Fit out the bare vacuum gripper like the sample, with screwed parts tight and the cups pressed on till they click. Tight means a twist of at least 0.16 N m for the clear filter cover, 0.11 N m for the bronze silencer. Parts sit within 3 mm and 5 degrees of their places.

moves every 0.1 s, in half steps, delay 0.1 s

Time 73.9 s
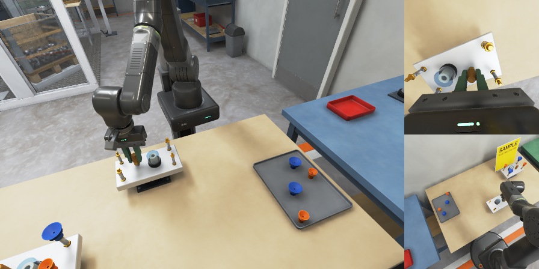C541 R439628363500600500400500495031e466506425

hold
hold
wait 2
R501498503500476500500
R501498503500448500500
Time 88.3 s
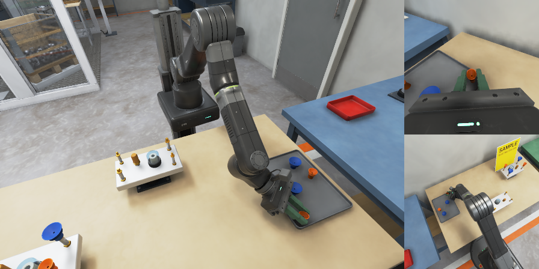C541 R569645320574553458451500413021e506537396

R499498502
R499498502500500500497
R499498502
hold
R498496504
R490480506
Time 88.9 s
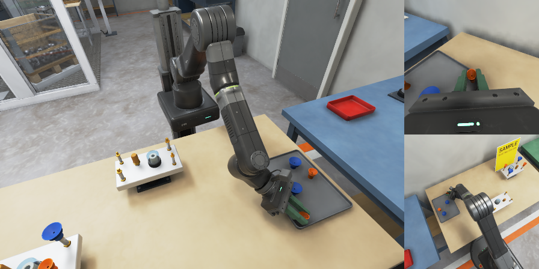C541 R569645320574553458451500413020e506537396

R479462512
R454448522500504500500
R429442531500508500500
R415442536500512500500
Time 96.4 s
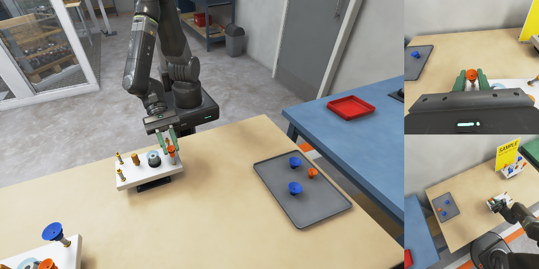C541 R472617361534553423408501460026e462498442

hold
R503498504
hold
hold
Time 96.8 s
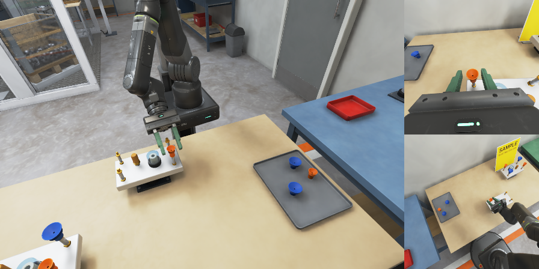C541 R472616361534553422408500460044e462498443

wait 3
R501484503
R508466506
R534450508500498500500
R564442505500496500504
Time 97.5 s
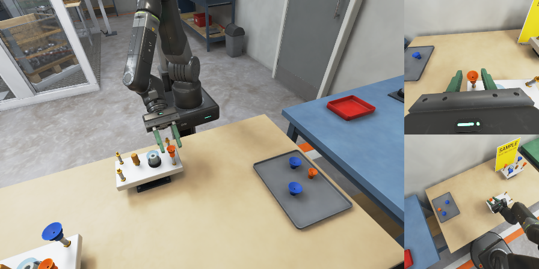C541 R474612362534553423409500460044e466495450

R590454498500488500500
R606476493500480500510
R611494488500478500500
R612504486500476500504
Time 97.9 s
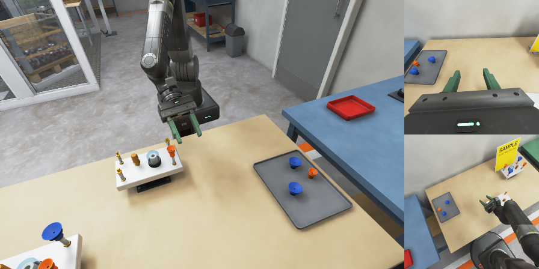C541 R494604361542553427413500450054e473494456

R612512486500476500500
R611518484499476497500
R609524483499474497500
R606528484500474500500
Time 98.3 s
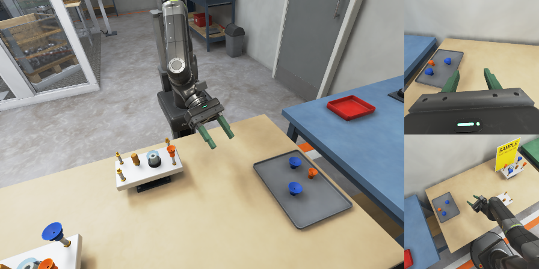C541 R518607357555553435423500436058e479497445

R605530483500476500500
R605534483500476500500
R601542481500474500500
R597546479499474497500
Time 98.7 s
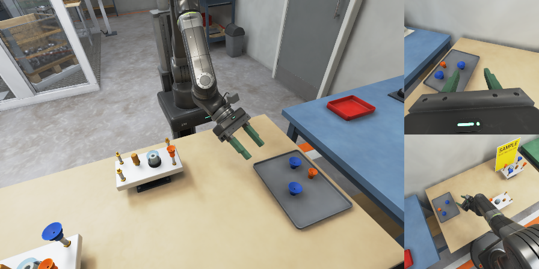C541 R542614353565554446437500423058e489503431

R591552478499478497500
R582556478500482500500
R561552481500488500500
R538542486
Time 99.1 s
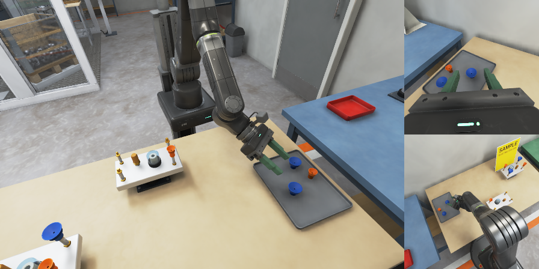C541 R561625348573553457449500414058e500514417

R521530490
R510520494
R504512496
R503506499
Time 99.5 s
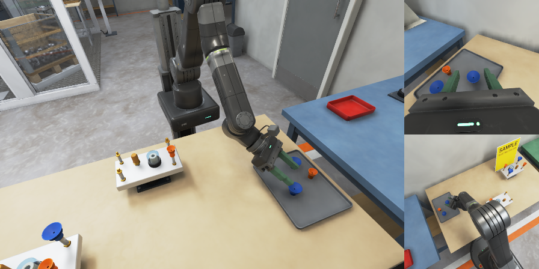C541 R566632346573553458450500413058e502518412

hold
R499500502
hold
hold
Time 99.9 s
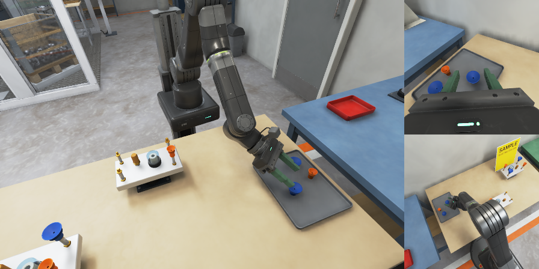C541 R566632346573553458450500413058e503518412

R499498502
hold
hold
R496498503
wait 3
R506514496
R511532492
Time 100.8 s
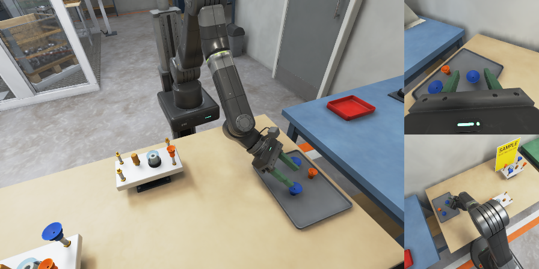C541 R566633346573553458450500413058e503519411

R513542491
R513540491
R512532495
R508524497
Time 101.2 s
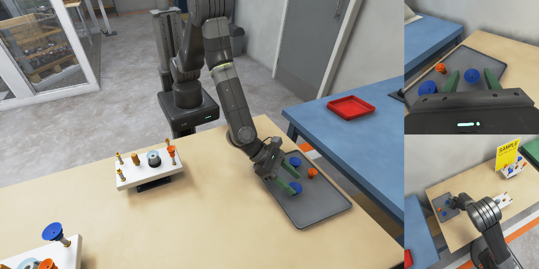C541 R569642343573553458450500413058e506526405

R505516498
R505510498500500500471
hold
R499502502
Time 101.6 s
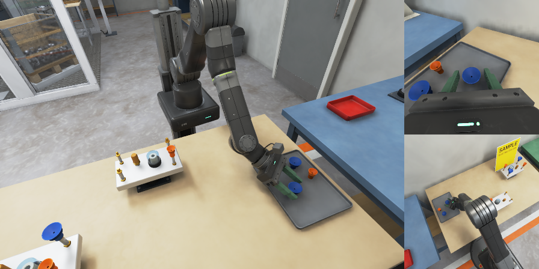C541 R571645342573553458450500413058e507529403

R499500502
hold
hold
hold
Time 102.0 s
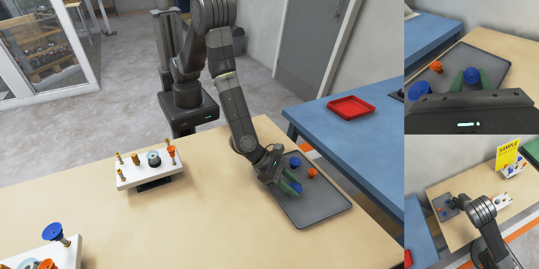C541 R571645343573553458450500413032e507529403

hold
hold
R495482502
R486460502
R462438504500502500500
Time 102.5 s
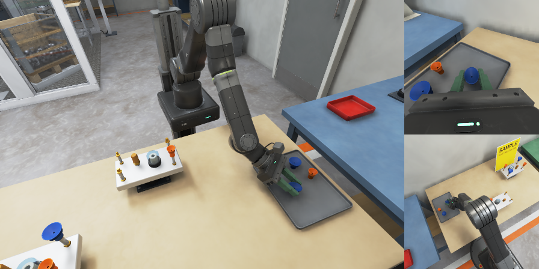C541 R569641343573553458450500413031e506526406

R438430503500506500500
R419434502500512500500
R409442499500518500500
R402450500500522500500
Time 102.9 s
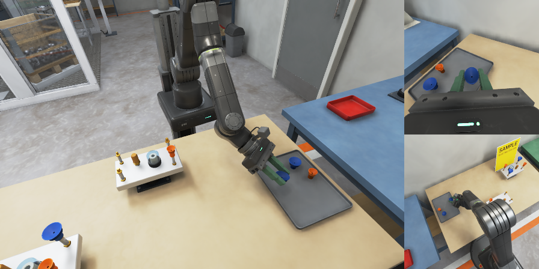C541 R553627343570553452443500418031e495514415

R397456500500524500500
R397460500500524500500
R395464499500522500500
R394468501500522500500
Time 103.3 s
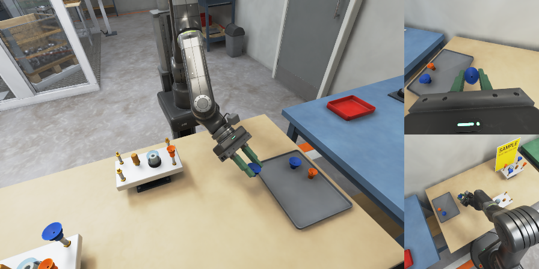C541 R530619342560553440429500429031e484506425

R392470502500524500500
R392472502499524502500
R392474502499524502500
R392476502500524500500
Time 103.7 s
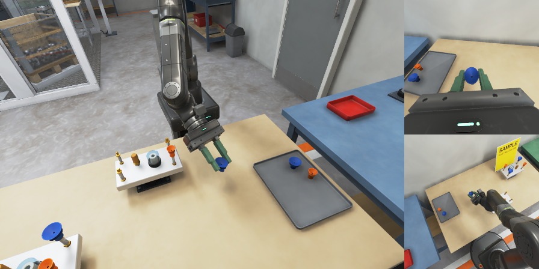C541 R506612343548553430418500443031e475501433

R392478502500524500500
R390478501500524500500
R390480501499524502500
R391482504499524502500
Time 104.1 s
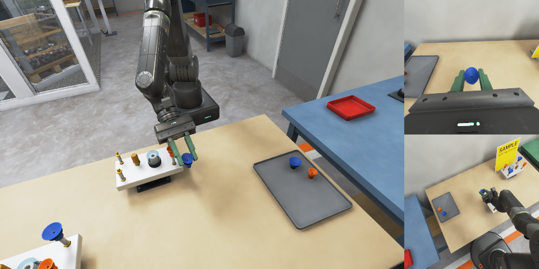C541 R481608343535553423409500458031e468498440

R391484504500524500500
R389486503500524500500
R389488503500524500500
R389490503500524500500
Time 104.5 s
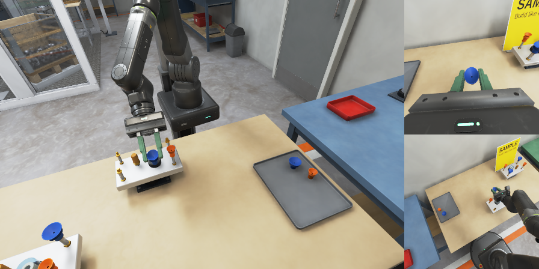C541 R457605343521553418403501475031e463497444

R389494503499522502500
R396502502499516502500
R411510503500510500500
R445518502
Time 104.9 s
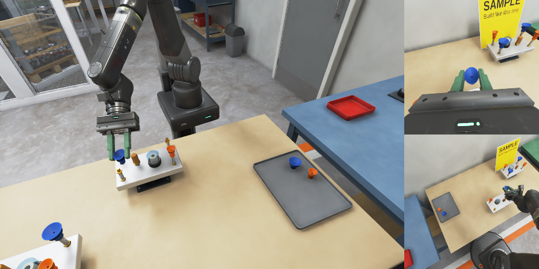C541 R434605344511553416401501487031e456499443

R481524502
R500520500
R504514502
R504506502
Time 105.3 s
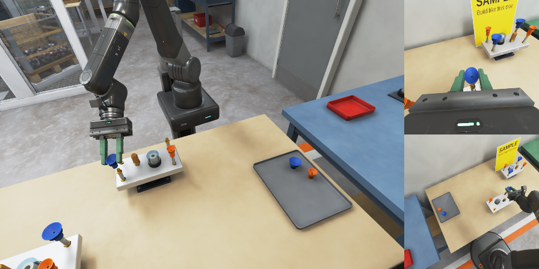C541 R432610344511553416401501488031e452501440

R504504502
hold
hold
R501498503
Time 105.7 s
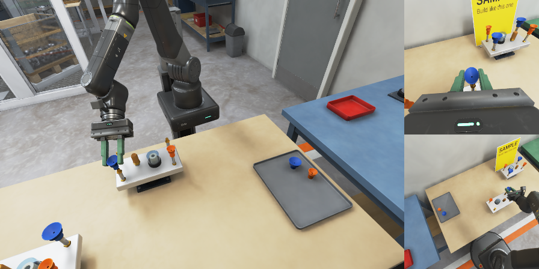C541 R432611344511553416401500488031e452501439

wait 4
R504500500
hold
hold
hold
R501502507
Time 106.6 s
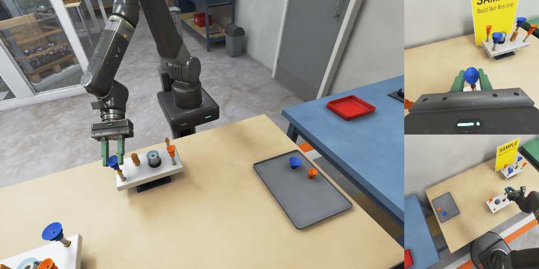C541 R432611344511553416401501488031e452501439

R502508510
R501510507
R501512503
R501510503
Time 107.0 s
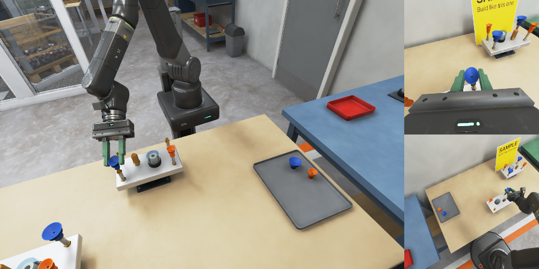C541 R432613345511553416401501488031e451502438

R501506503
hold
hold
R502502501502500501490
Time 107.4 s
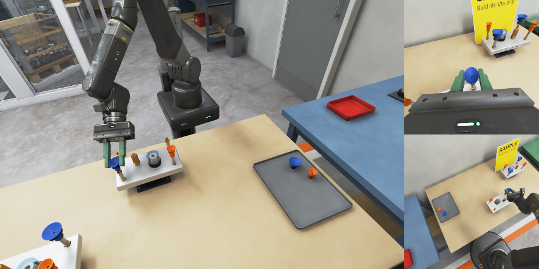C541 R432614345511553416401500488031e450502437

R502502501502500501490
R502502501500500500490
hold
R502502501500500500490
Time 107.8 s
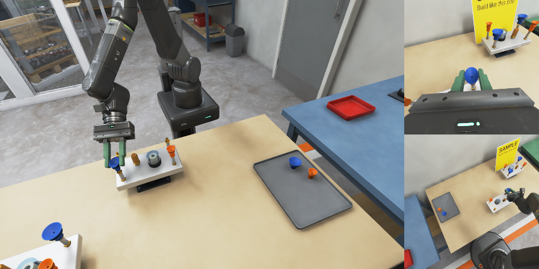C541 R432614345511553416401500488030e450502437

R502500501502500501490
R502502501502500501490
R502504501500500500490
R501506503500500500490
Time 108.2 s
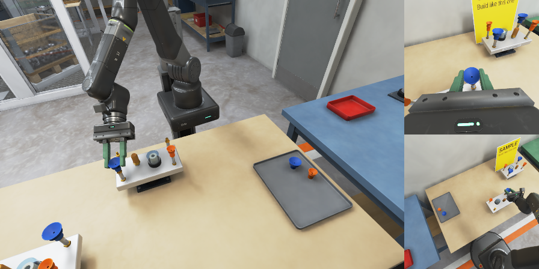C541 R432614345511553416401500488034e450502437

R501506503500500500490
R504506502499500502490
R504506502499500502490
R501506503
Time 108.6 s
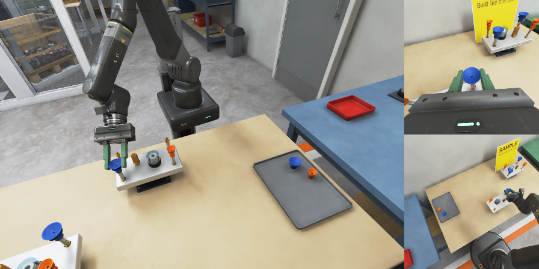C541 R432616345510553416401500488038e449503436

R501510503
R501514503
R501518503
hold
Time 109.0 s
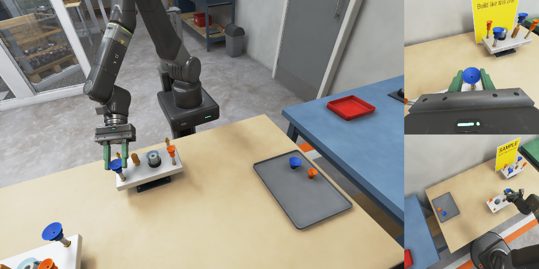C541 R432616345511552415401500488039e448504435

R502518501
hold
hold
R501508503
R503500504
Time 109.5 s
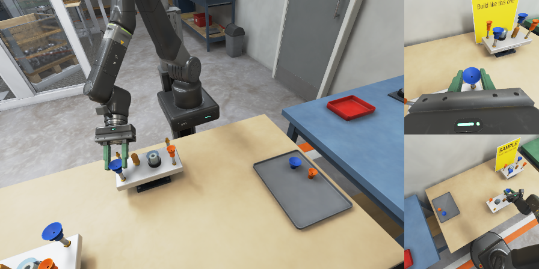C541 R432616345511552415401500488039e448504435

R503496504
R503494504
hold
hold
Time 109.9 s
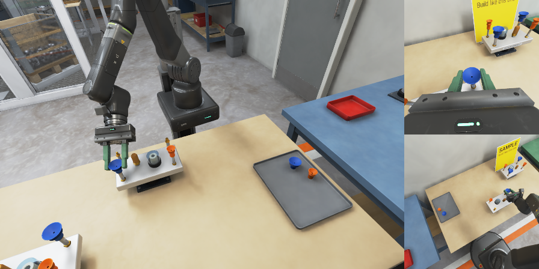C541 R432616345511553416401500488039e449503436

R502496505500500500519
hold
hold
hold
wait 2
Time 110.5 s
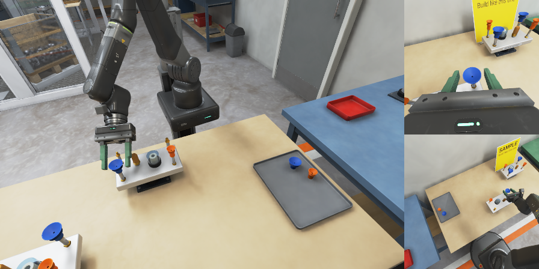C541 R432616345511553416401500488058e449503436

R500502500
hold
hold
hold
R504482506
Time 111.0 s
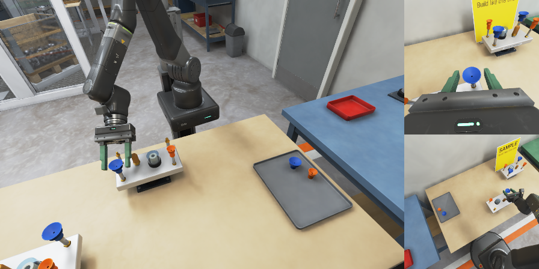C541 R432616345511553416401500488058e449503436

R510464512
R534448521
R560442528500496500500
R585452531500488500500
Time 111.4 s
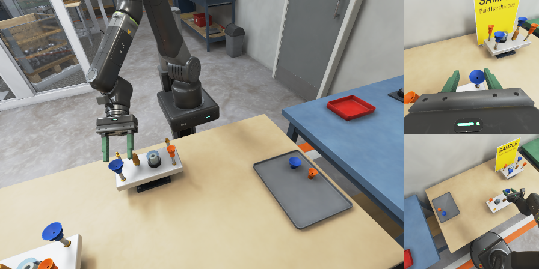C541 R439606349512553416401500486058e458497446

R599470529502482501500
R606486526502478501500
R610494526502474501500
R611502524500472500500
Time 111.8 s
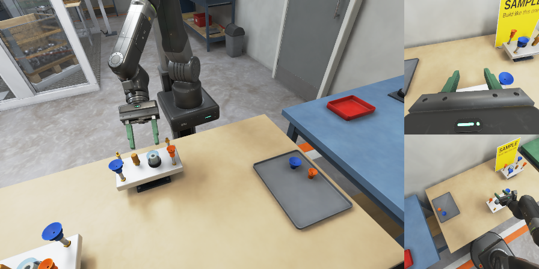C541 R458602354522554419404500473058e465495454

R612506522500472500500
R610512521502472501500
R609514523503472499500
R610518521501472498500
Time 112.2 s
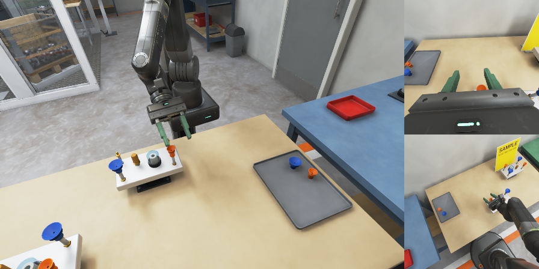C541 R486604360540555427412500452058e471494455

R610520521500472500500
R610522521502470501500
R608522520502470501500
R606524519500472500500
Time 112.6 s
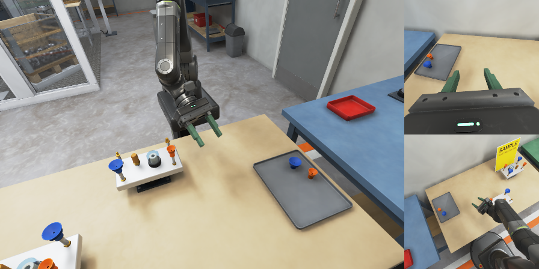C541 R510609364554556437424500434058e476495450

R607526518500472500500
R607528518502472501500
R606528519502472501500
R605530519500472500500
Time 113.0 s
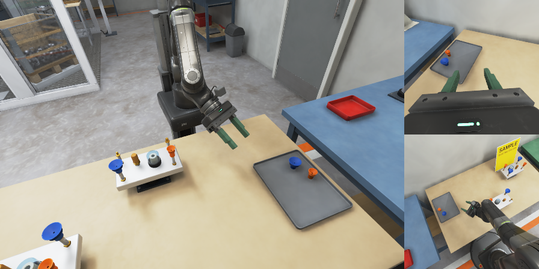C541 R530614368564557448437500422058e481497443

R603530518501472498500
R603532518501472498500
R603534518500474500500
R600536514499478502500
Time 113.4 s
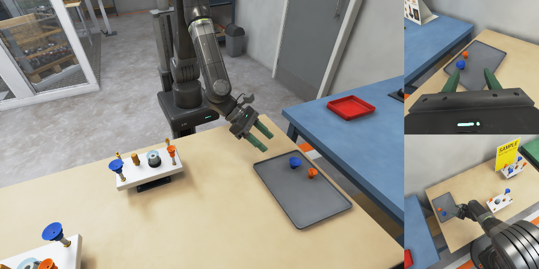C541 R556622372574557464457500410058e494504431

R592536512500484500500
R570532508500490500500
R547526503
R527520500
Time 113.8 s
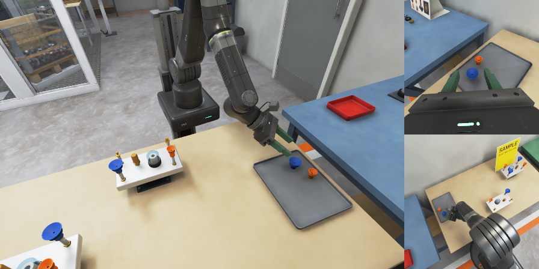C541 R572630373576558471464499407058e505510425

R513516497
R504510497
R503506499
hold
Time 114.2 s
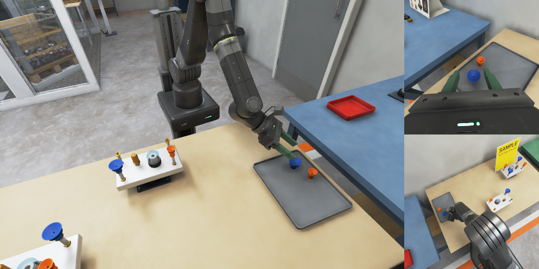C541 R574633373576558471464500407058e507513423

hold
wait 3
R496498500
hold
hold
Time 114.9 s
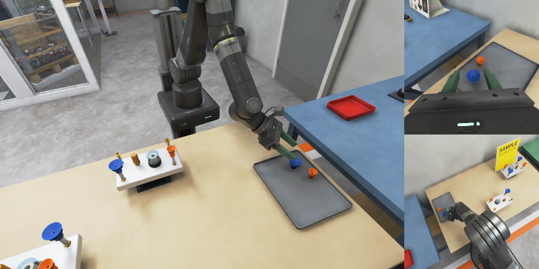C541 R574633373576557471464500407058e507513422

hold
R504516497
R510532494
R513542491
R514542494
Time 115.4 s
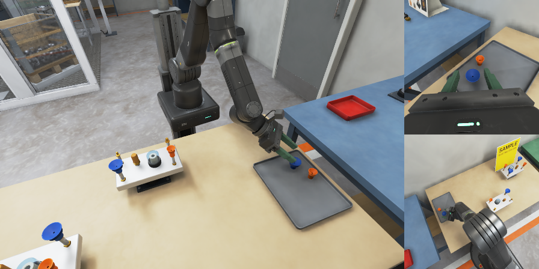C541 R576637371576558471464499407058e510517417

R512534495
R508522497
R504514500
R502510501500500500471
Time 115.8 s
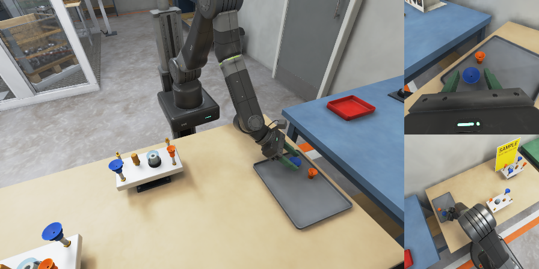C541 R578644370576558471464500407058e513522413

R502506501
hold
R499500502
hold
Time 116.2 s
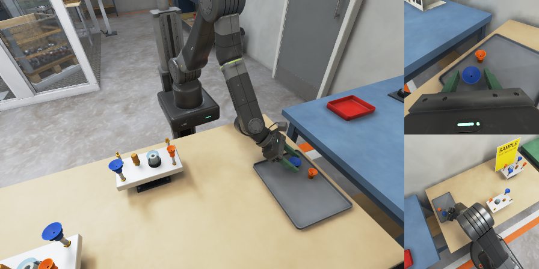C541 R579646370576558471464500407058e513523412

hold
hold
hold
hold
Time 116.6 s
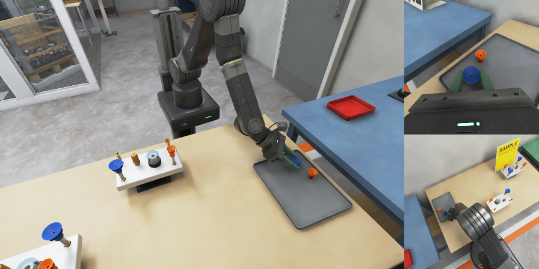C541 R578646370576558471464500407033e513523412

hold
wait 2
R490482502
R476464504
R448450505500504500500
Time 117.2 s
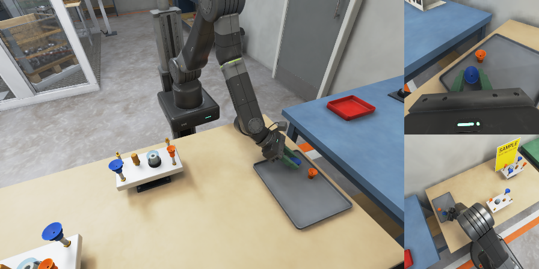C541 R577643370576558471464500407031e511520415

R425444507501508498500
R410446506500516500500
R403450507500522500500
R401454506500526500500
